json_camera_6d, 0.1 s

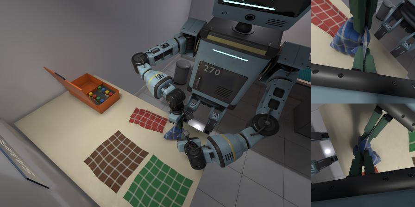R 139 128 801, 21 75 63, -60 61 -52, 7. L 160 183 809, -8 -25 97, 99 -12 5, 3. Base. Camera 831, 6 -67 -74
{"right": {"position": [0.139, 0.128, 0.801], "rotation": [0.770, 0.267, -0.579, -0.601, 0.609, -0.518], "gripper": 0.007}, "left": {"position": [0.160, 0.183, 0.809], "rotation": [-0.105, -0.962, -0.253, 0.992, -0.120, 0.047], "gripper": 0.003}, "base": [0.000, 0.000, 0.000]}

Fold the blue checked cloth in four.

{"right": {"position": [0.139, 0.128, 0.800], "rotation": [0.770, 0.267, -0.579, -0.601, 0.609, -0.518], "gripper": 0.006}, "left": {"position": [0.161, 0.183, 0.808], "rotation": [-0.139, -0.964, -0.225, 0.985, -0.159, 0.074], "gripper": 0.006}, "base": [0.000, 0.000, 0.000]}
